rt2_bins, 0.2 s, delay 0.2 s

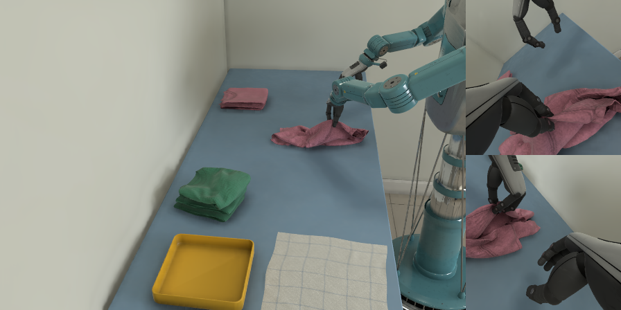R 404 -272 142, 0 0 -100, 98 21 0, 39, tips 15 20 125, 21 74 125, 4 74 125. L 465 -86 96, 1 0 -100, -34 94 0, 0, tips 14 -38 125, 22 -49 125, 3 -48 126. Base. Camera 527 1619 966, 17 -84 -52, -98 -18 -4

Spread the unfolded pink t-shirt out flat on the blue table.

0 128 128 128 128 128 128 152 128 128 128 128 128 128 128 128 128 125 143 133 128 126 149 255 128 128 128 128 128 128 128 129 128 128 128 128
